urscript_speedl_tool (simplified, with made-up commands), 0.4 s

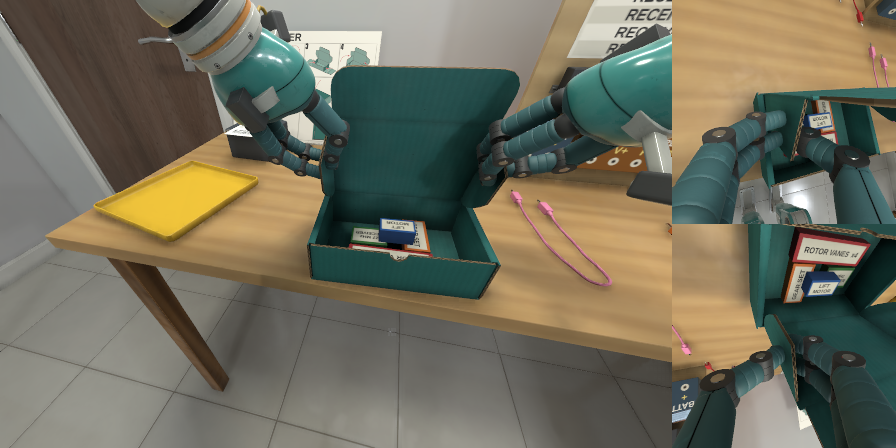R 186 126 262, -27 76 60, -96 -27 -9, 0, tips 0 -7 145, 12 7 147, -12 9 146. L -17 129 292, 42 81 42, 90 -29 -33, 0, tips 0 9 146, 12 -5 145, -12 -7 146. Base. Head 12 38. Camera 271, 0 62 79, 100 0 0

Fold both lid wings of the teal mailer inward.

right: speedl(in_tool([0.047, -0.013, 0.042, 0.08, -0.78, -0.04]), a=5)
right: rq_move(255)
right: set_thumb([0.000, 0.000, 0.000])
right: set_index([0.000, -0.003, -0.002])
right: set_middle([0.000, 0.000, 0.000])
left: speedl(in_tool([-0.012, -0.016, 0.059, -0.12, 0.41, 0.13]), a=5)
left: rq_move(255)
left: set_thumb([0.000, 0.000, 0.000])
left: set_index([0.000, -0.007, 0.002])
left: set_middle([0.000, 0.000, 0.000])
set_base([0.000, 0.000, 0.000])
set_head([0.00, 0.00])
